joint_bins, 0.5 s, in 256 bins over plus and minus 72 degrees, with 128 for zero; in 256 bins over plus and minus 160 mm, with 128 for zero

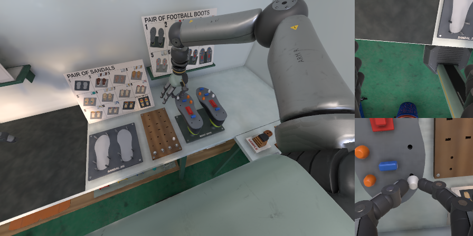R joints 109 30 -121 82 -70 21 53, 611 -216 163, 0 4 -100, 1 100 4, 9, tips 0 -15 145, 23 84 142, 0 12 146, -23 84 142. L joints -15 133 16 109 -71 37 -142, 454 425 333, 0 0 -100, 0 -100 0, 126, tips 0 76 145, 23 -74 147, 0 -74 147, -23 -74 147. Torso joints 760. Base. Head -21 53. Camera 125 -26 660, 56 -22 -80, -36 -93 0

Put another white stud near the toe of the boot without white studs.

127 128 128 127 129 127 128 0 128 128 128 128 128 128 128 128 128 128 127 128 128 128 128 128 128 128 128 255 128 128 128 128 128 128 128 128 128 128 128 128 128 128 128 128 128 128
